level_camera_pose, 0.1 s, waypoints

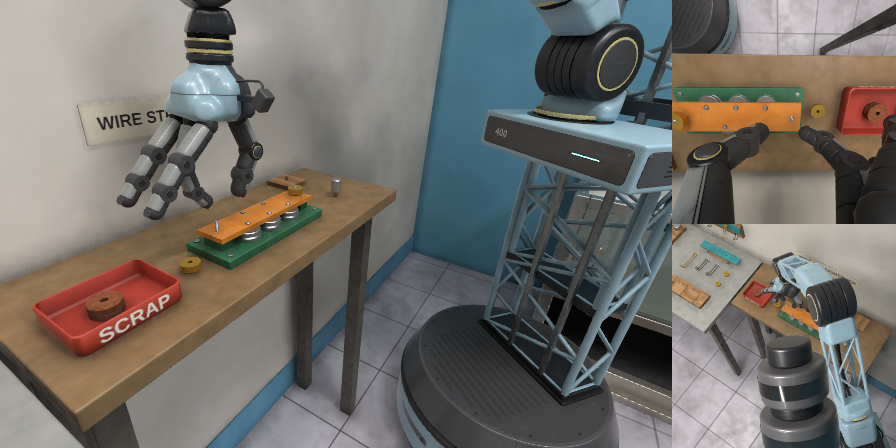R -167 198 519, -1 100 -2, -57 -2 -82, 40, tips 0 -32 176, 30 124 157, 0 30 178, -30 125 157. Camera 307, 2 43 90, 100 -4 0
R458549380499600498443498418040t500500500i500500500m500500500r500500500

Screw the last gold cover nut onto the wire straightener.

R454551373500600497487497401040m500499500
